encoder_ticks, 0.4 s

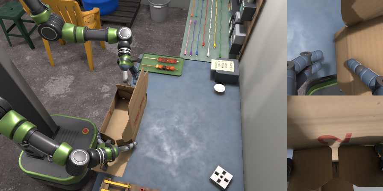R joints 12 9 62 68 -50 150, 553 -132 804, 0 77 -64, -100 -1 -1, 126, tips 0 -83 140, 12 77 144, -12 82 141. L joints 12 7 79 65 -89 59, 562 154 860, 37 -39 -84, -18 -92 35, 44, tips 0 31 145, 12 -30 147, -12 -30 146. Torso joints 714. Base. Camera 797 -524 1684, -16 59 -79, 97 22 -4
2182,2154,2752,2821,1474,3752,126,0,-83,140,12,77,144,-12,82,141,2182,2124,2947,2789,1035,2718,44,0,31,145,12,-30,147,-12,-30,146,714,0,0,2048

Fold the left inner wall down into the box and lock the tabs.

2179,2155,2749,2820,1476,3752,126,0,-83,140,12,78,144,-12,81,143,2178,2123,2949,2784,1040,2721,42,0,30,145,12,-30,147,-12,-30,147,713,0,0,2048
